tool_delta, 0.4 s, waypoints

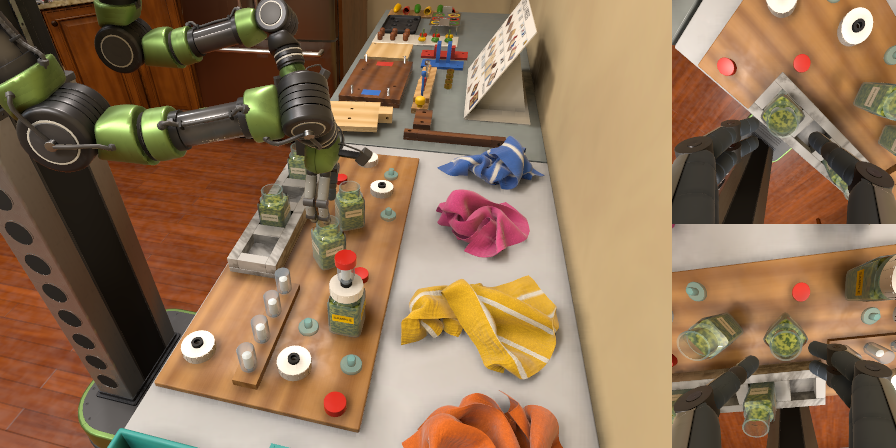R -34 503 685, 0 100 0, -26 0 -97, 54, tips 0 -36 146, 12 35 147, -12 35 147. L -100 491 949, 0 100 0, 42 0 -91, 54, tips 0 36 146, 12 -35 146, -12 -35 146. Base. Camera 650, -2 63 78, 100 3 0

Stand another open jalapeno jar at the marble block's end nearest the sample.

R503502526500500499501t500500500m500500500 L499499501500500500501t500501499i500500500m500500500 B500500500
